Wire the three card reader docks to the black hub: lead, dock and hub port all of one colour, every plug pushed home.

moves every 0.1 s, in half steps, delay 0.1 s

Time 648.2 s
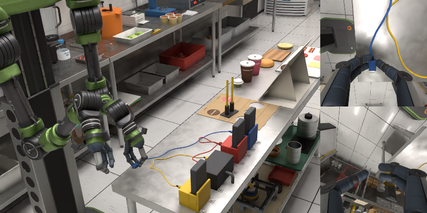C528 R449685497526595482502518598020t500481629i512518631m488518631e375690553 L466726564503600495580494441010t500512644i512487646m488483646e417692654

L540462499476456493500
L543466498478456494500
L546468497480454495500
L548472498481454496500
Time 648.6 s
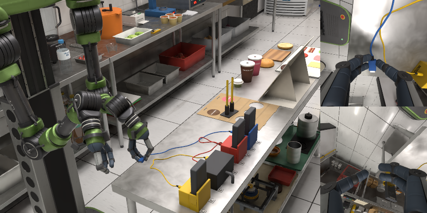C528 R449685497526595482502518598020t500481629i512518631m488518631e375690553 L472720563509598484591485462010t500512644i512487646m488483646e417692655

L549476496482452499500
L550478497484452500500
L553482497487452502500
L555484498489452503500
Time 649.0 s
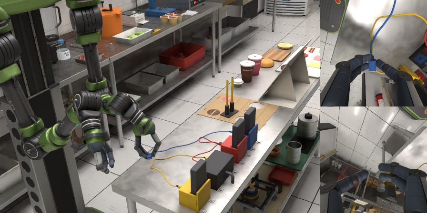C528 R449685497526595482502518598020t500481629i512518631m488518631e375690553 L480716563515596477598482488010t500512644i512487646m488483646e418692651

L556488496492452505500
L556492496496452507500
L556496496498452511500
L554498495500452512500
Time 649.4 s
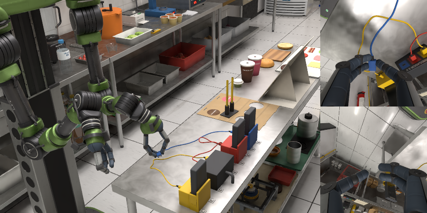C528 R449685497526595482502518598020t500481629i512518631m488518631e375690553 L490714562519595477598485515010t500512644i512487646m488483646e423692644

L553504492503452514500
L553510492504452516500
L552516491506454517500
L549520492507454520500
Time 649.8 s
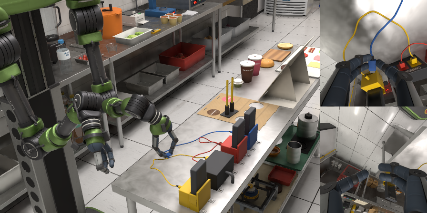C528 R449685497526595482502518598020t500481629i512518631m488518631e375690553 L498715561517597482591491540010t500512644i512487646m488483646e430690633

L547524491510456522500
L546528493511458525500
L545530492511462525500
L542532492510464522500
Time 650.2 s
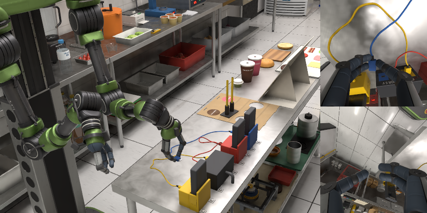C528 R449685497526595482502518598020t500481629i512518631m488518631e375690553 L506719559508599490579499561010t500512644i512487646m488483646e439685623

L538532490509472517500
L536530491506478513500
L524520491
L514510497
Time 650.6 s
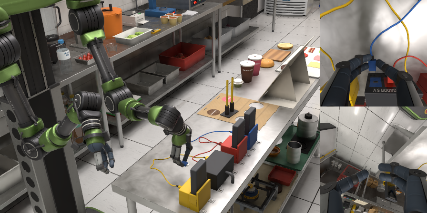C528 R449685497526595482502518598020t500481629i512518631m488518631e374690553 L512725558499600496568504573010t500512644i512487646m488483646e448679615

hold
hold
hold
hold
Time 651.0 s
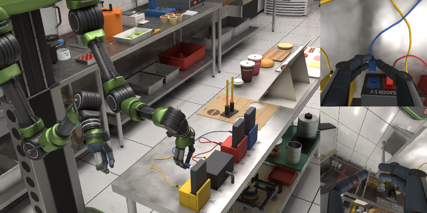C528 R449685497526595482502518598020t500481629i512518631m488518631e374690553 L514726557497600496566505575010t500512644i512487646m488483646e450677613

hold
hold
L499500502
hold
L499500502
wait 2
L518504490498500503500
L535508481496502507500
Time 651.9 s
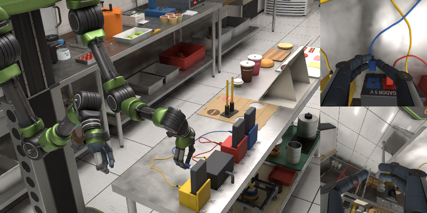C528 R449685497526595482502518598020t500481629i512518631m488518631e374690553 L514726557497600496566505575010t500512644i512487646m488483646e450677613

L535506481
L523504488
L509500496
hold
